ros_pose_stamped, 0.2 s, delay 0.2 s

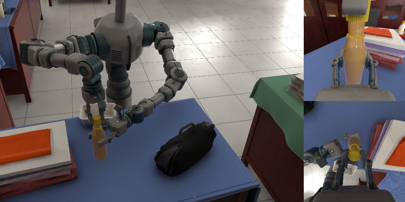R 566 -339 208, 0 1 -100, 0 -100 -1, 32. L 573 -350 104, 27 -96 -5, -96 -27 -1, 52. Base. Camera 1418 -605 922, -70 42 -59, 49 87 3
right_pose: {position: {x: 0.5658, y: -0.3391, z: 0.2083}, orientation: {x: -1.000, y: -0.001, z: -0.002, w: 0.003}}
right_gripper: {position: 0.0320}
left_pose: {position: {x: 0.5730, y: -0.3497, z: 0.1042}, orientation: {x: 0.576, y: -0.440, z: 0.552, w: 0.412}}
left_gripper: {position: 0.0515}
base: {forward: 0.0000, left: 0.0000, turn_left: 0.000}

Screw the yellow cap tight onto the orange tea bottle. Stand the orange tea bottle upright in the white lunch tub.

right_pose: {position: {x: 0.5655, y: -0.3390, z: 0.2064}, orientation: {x: -1.000, y: 0.000, z: -0.002, w: 0.003}}
right_gripper: {position: 0.0225}
left_pose: {position: {x: 0.5728, y: -0.3497, z: 0.1030}, orientation: {x: 0.576, y: -0.441, z: 0.552, w: 0.412}}
left_gripper: {position: 0.0417}
base: {forward: 0.0002, left: 0.0000, turn_left: 0.000}
